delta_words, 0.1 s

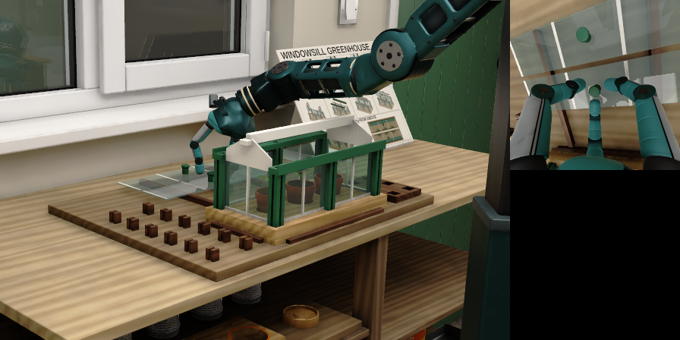R -74 427 1610, -34 94 8, 94 34 7, 32, tips 0 -25 153, 21 12 153, -21 12 152. Base. Camera 1380, 1 25 97, 100 -3 0

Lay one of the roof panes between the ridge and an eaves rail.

R down 2 tipaway 0 open 1t500500500i500500500m499500501 B500500500
